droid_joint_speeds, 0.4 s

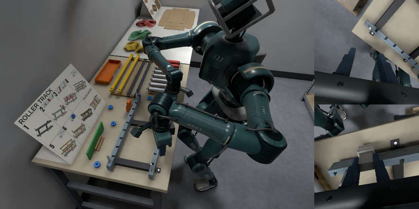R joints 84 10 -92 113 -96 90 -51, 305 31 89, -1 -1 -100, 43 90 -1, 27. L joints 110 64 -97 99 101 -100 35, 448 344 231, 0 0 -100, 0 -100 0, 45. Torso joints 380. Base. Camera 549 735 843, -16 -70 -70, -97 23 0

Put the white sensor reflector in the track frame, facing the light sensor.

[-0.01, 0.00, -0.01, 0.00, -0.01, -0.01, 0.00, 0.86, 0.00, 0.00, 0.00, 0.00, 0.00, 0.00, 0.00, 0.59, 0.000, 0.000, 0.000, 0.000]
